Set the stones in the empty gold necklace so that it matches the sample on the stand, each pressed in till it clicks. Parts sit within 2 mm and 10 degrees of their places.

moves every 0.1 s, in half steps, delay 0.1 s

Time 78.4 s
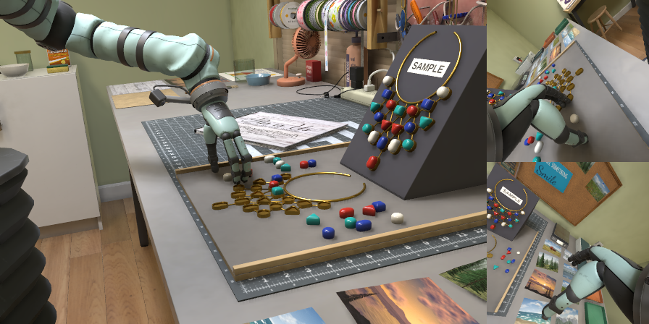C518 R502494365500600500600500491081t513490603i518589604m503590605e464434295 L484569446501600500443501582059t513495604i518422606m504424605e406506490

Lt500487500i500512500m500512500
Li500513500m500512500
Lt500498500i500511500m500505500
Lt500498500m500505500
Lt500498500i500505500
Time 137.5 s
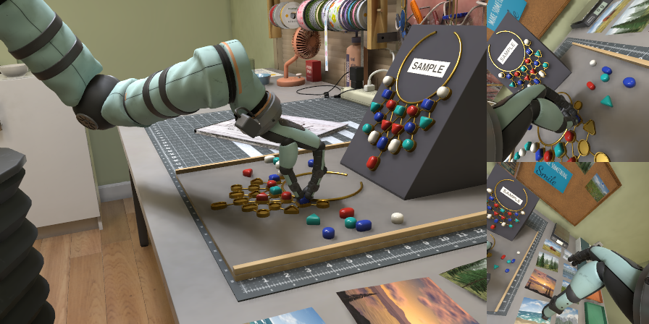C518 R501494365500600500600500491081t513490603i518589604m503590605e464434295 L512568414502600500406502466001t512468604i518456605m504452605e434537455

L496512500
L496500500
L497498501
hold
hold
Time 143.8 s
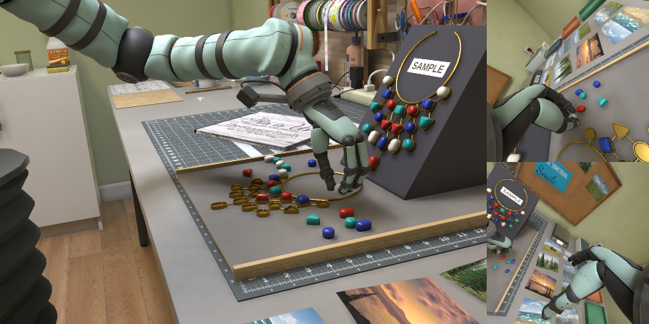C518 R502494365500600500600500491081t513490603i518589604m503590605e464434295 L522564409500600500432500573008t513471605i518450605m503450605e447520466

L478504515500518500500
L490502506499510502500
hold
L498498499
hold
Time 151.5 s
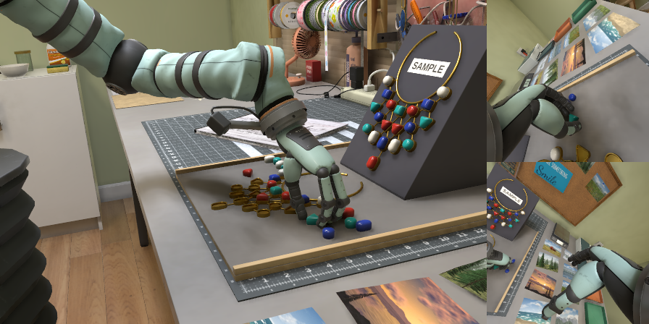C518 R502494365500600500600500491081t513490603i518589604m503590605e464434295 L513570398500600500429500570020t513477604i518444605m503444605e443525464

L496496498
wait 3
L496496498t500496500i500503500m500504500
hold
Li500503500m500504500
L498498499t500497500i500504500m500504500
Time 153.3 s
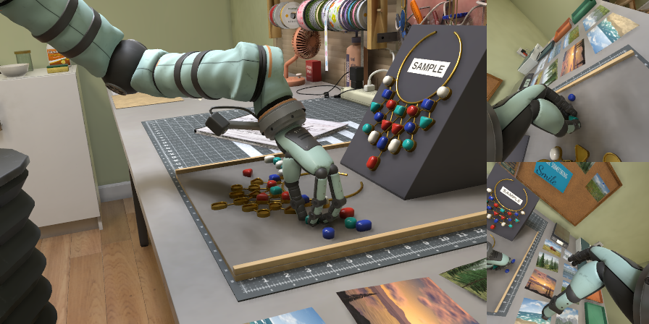C518 R502494365500600500600500491081t513490603i518589604m503590605e464434295 L513570398500600500429500570010t513475604i518456605m503448605e443525464

Lt499500500m500501500
Lt500497499i500503499
L498496499t500496499
L498494499t500494499i500502499m500503499
L498486499t500495499
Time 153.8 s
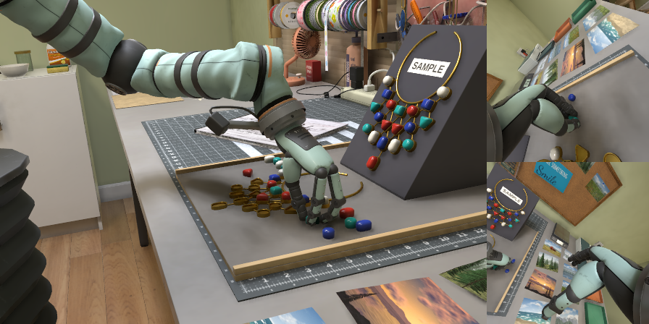C518 R502494365500600500600500491081t513490603i518589604m503590605e464434295 L513570398500600500429500570007t513473604i518458605m503449606e443525465

L496478498
L485478519500498500500
L464482558
L462488564
L480494532
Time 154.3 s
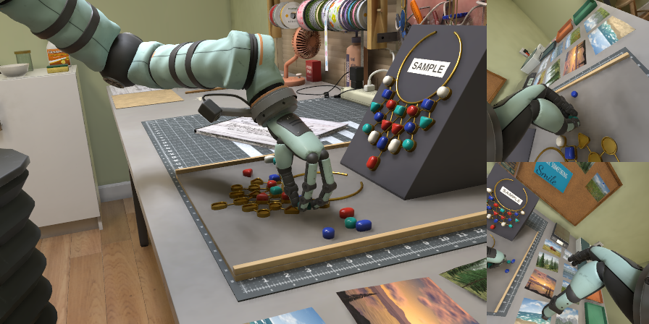C518 R502494365500600500600500491081t513490603i518589604m503590605e464434295 L510566405500600500428500570006t513472604i518458605m503449606e439521471

L493498508
L499500497
hold
Li499503499m501503499
hold
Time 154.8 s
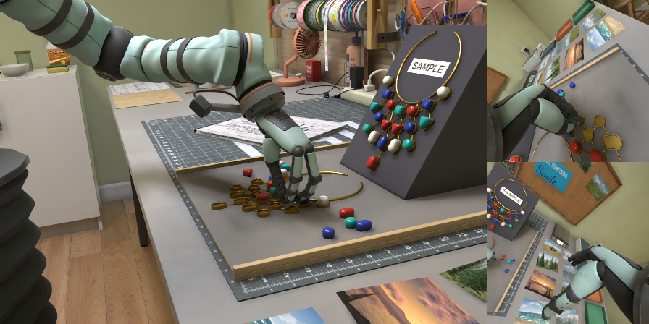C518 R502494365500600500600500491081t513490603i518589604m503590605e464434295 L507566409500600500428500570006t513472604i518458605m503449606e436520474

hold
hold
hold
L498500495500486500500
L497504494498476499500e488524484
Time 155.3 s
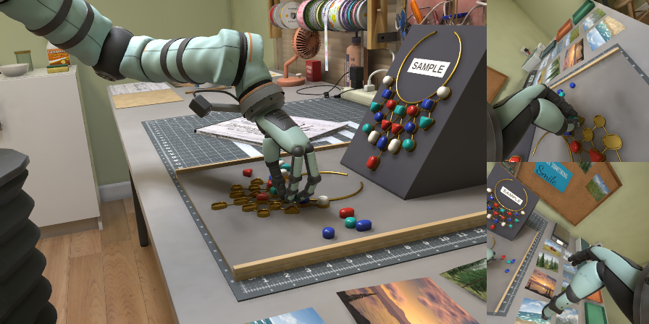C518 R502494365500600500600500491081t513490603i518589604m503590605e464434295 L507566409500600500427500569006t513473604i517458605m504449606e436520474

L496508495501484498500
L497508496
L498508499
L498506499
hold
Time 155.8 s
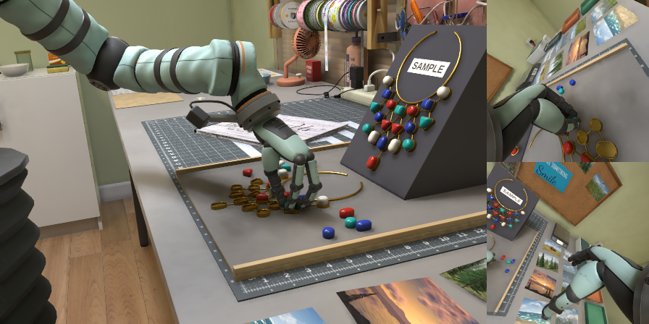C518 R502494365500600500600500491081t513490603i518589604m503590605e464434295 L507569408500600500421500561006t513473604i517458605m504450605e434524472

hold
Lt501497499i500501499m500502499
Lt500499500i500501500m500501500
L498498499t500501500i500499500m500499500
L498496499t500501500i500499500
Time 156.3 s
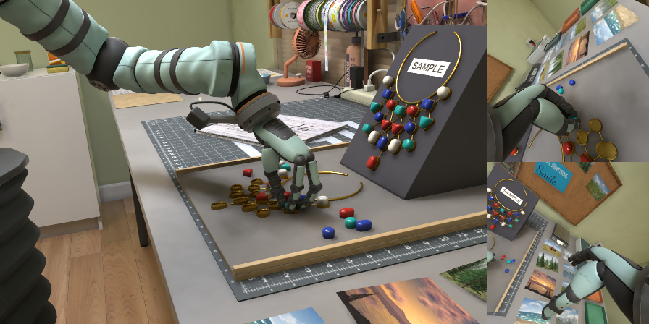C518 R502494365500600500600500491081t513490603i518589604m503590605e464434295 L507569408501600500421500561007t513474605i517458605m504450605e434524471

Lt500502500i500498500m500497500
L496494498t500502500i500497500m500497500
L496492498t500502500i500497500
L498490499t500500499i500495500m500499500
L499492502500504500500t500498500i500492500m500501500
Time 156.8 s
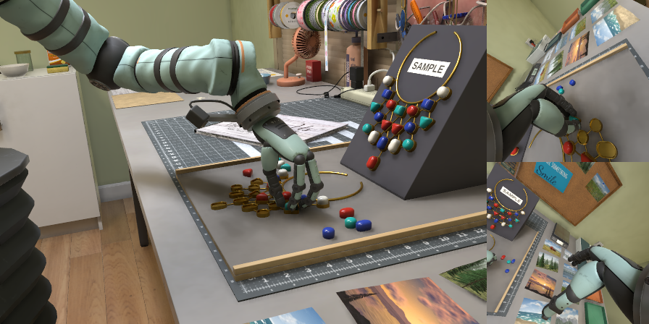C518 R502494365500600500600500491081t513490603i518589604m503590605e464434295 L507568408500600500421500561013t513476605i517455605m504446605e434523472

L499494506500506500500
hold
L497496501500502500500
hold
L499496497
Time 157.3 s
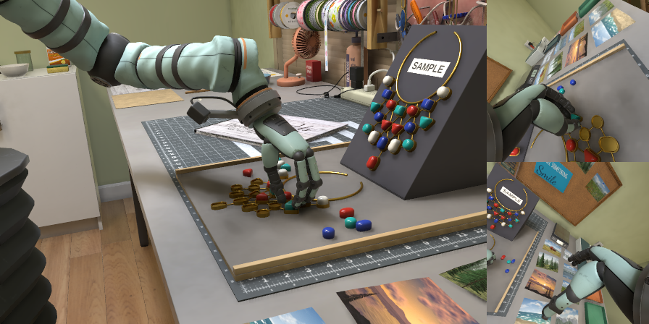C518 R502494365500600500600500491081t513490603i518589604m503590605e464434295 L507568409500600500423500564014t513474605i517447605m504447605e434522473

Lt500497500i500502500m500503500
Lt500494500i500504500m500505500
Lm500505500
Lt500495500i500504500m500505500
Lt500499500i500504500m500505500
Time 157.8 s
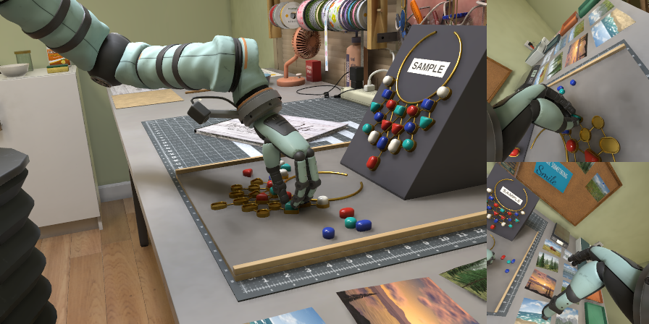C518 R502494365500600500600500491081t513490603i518589604m503590605e464434295 L507567409500600500423500564006t513470605i517451605m504452605e435522473

Li500504501m500505500
Lt500500499i500505500m500505499
Lt500497499m500502499
Lt500493498i500503498m500502498
Lt500491498m500502498
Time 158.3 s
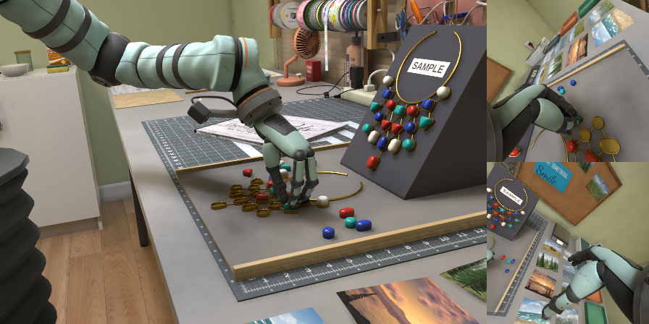C518 R502494365500600500600500491081t513490603i518589604m503590605e464434295 L507567409500600500423500564002t513470605i518455606m503455606e435522473

L496500498t500493499m500502499
L496506498
L498512499t500495498
L498520499t501494498
L498524499t501493498i500503499
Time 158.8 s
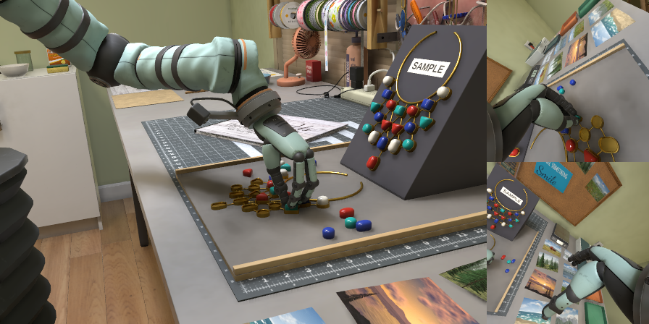C518 R501494365500600500600500491081t513490603i518589604m503590605e464434295 L507568409501600500423501564001t513468605i518455605m503455605e434522472

L498522499t501492498m501503499
hold
L498508499
L496498498
L496496498
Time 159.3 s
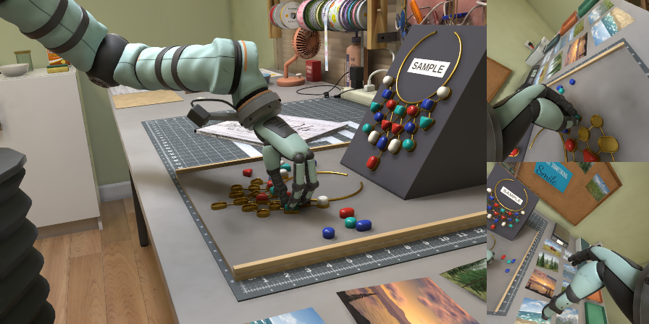C518 R502494365500600500600500491081t513490603i518589604m503590605e464435295 L507568409500600500423500564001t513468605i518455605m503455606e435522472

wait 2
Li499503499
Lt500495498m500503498
L497498496t500498500i500501500m500501500
L499496497t500501500i500499500m500499500
Lt500502500
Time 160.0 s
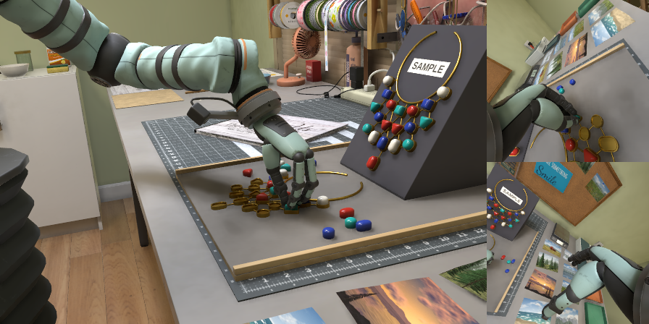C518 R502494365500600500600500491081t513490603i518589604m503590605e464434295 L507568409500600500423500564001t513468605i518455605m503454606e434522473

L498494499t500502500i500498500m500497500
L496484498t500502500i500497500m500497500
L497474496t500505500i500494500m500493500
L504470489500498500500t500508499i500491500m500491499
L509470475500494500500
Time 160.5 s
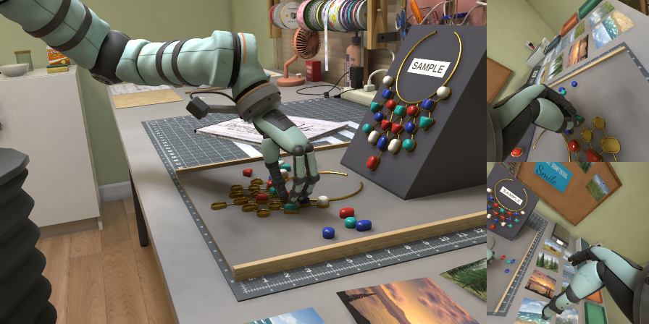C518 R502494365500600500600500491081t513490603i518589604m503590605e464434295 L507565409500600500423500564008t513471605i518451605m503450606e435521473

L519476453500488500500
L527484435500486500500t500502500m500499500
L530496430500484500500
L527504435501484498500
L520504452501488498500
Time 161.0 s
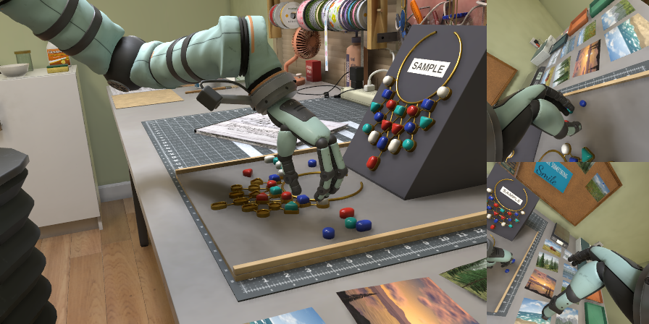C518 R502494365500600500600500491081t513490603i518589604m503590605e464434295 L513561396499600500416500555022t513478604i518444605m503443605e445524463

L510504469498492499500
L503502486
hold
L498498499
hold
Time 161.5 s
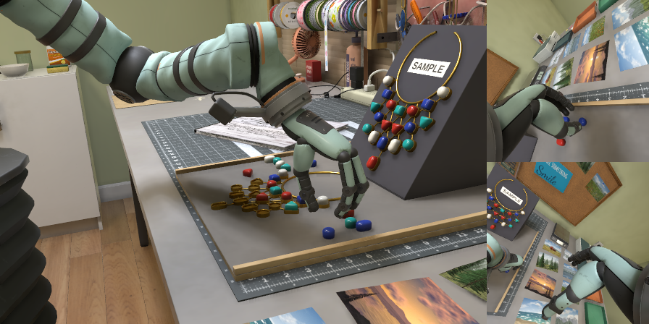C518 R502494365500600500600500491081t513490603i518589604m503590605e464434295 L517562388500600499413500549022t513478604i518444605m503443605e449527456

hold
L496522498
L496542498
L498532499
L498512499
L498502499
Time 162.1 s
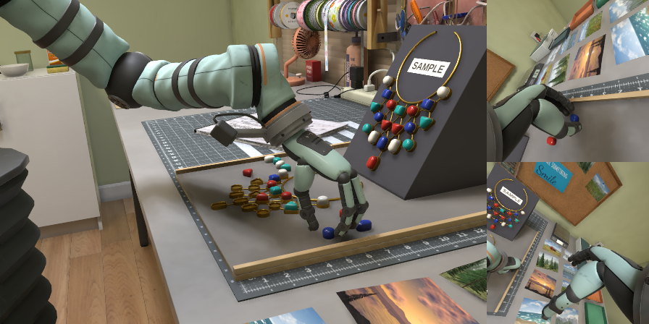C518 R502494365500600500600500491081t513490603i518589604m503590605e464434295 L517569388500600499413500549022t513478604i518444605m503443605e447529455

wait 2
Lt500497500i500502500m500503500
Lt500495500i500504500m500505500
L496496498m500505500
Lt500496500i500504500m500505500
Lt500496500i500504500m500505500
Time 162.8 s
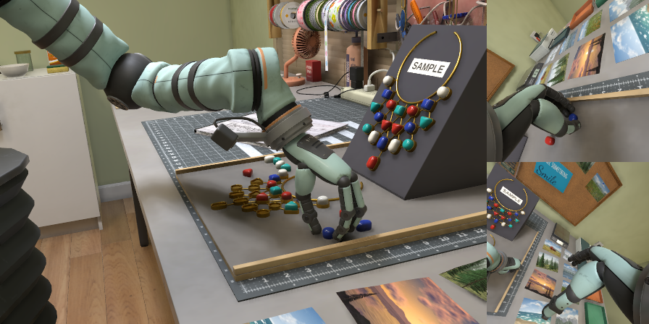C518 R502494365500600500600500491081t513490603i518589604m503590605e464434295 L517570388500600499413500549014t513474604i518447605m503447605e446530455

Li500504500m500505500
Lt500501500i500505500m500501499
Li500505500m500500499
hold
Lt500494499i499501499m500503500
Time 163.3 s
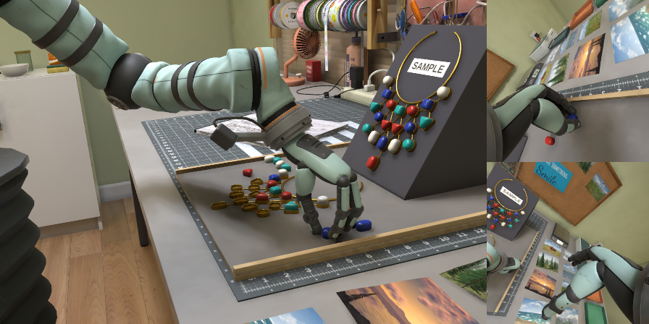C518 R502494365500600500600500491081t513490603i518589604m503590605e464434295 L516570388500600499413500549010t513474605i518452606m503451605e446530455

Lt500493499
L498494499
L498490499
L498484499i500502499m501503498
L497476501t500496499
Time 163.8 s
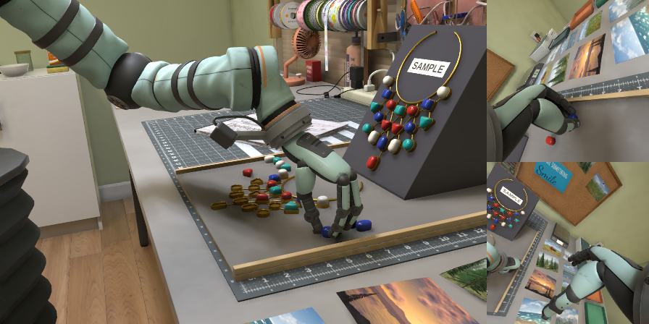C518 R502494365500600500600500491081t513490603i518589604m503590605e464434295 L516569388500600499413500549008t513472605i518452605m503451606e447529455

L490470510
L481470526
L466478554
L453486577
L448500581502500501500e437482564
